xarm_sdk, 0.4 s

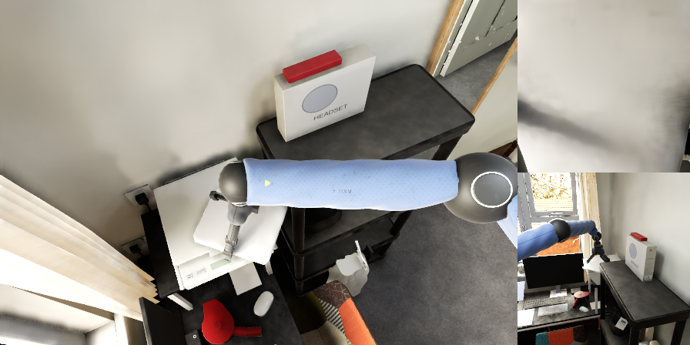R 871 373 150, 10 10 -99, 74 -67 1, 152, tips 0 -110 165, 15 106 168, -15 107 167. Camera 436 393 1080, 52 -12 -84, -38 -92 -10
arm.set_servo_cartesian([870.9, 373.4, 149.6, 179.6, -7.9, 47.8])
arm.set_gripper_position(850)
arm.move_thumb(0.0, -109.5, 165.0)
arm.move_index(15.2, 106.4, 167.9)
arm.move_middle(-15.2, 107.1, 167.3)

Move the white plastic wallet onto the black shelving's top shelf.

arm.set_servo_cartesian([867.7, 374.6, 163.9, 179.7, -7.9, 47.9])
arm.move_thumb(0.0, -86.0, 175.8)
arm.move_index(15.2, 87.6, 176.2)
arm.move_middle(-15.2, 88.2, 175.8)
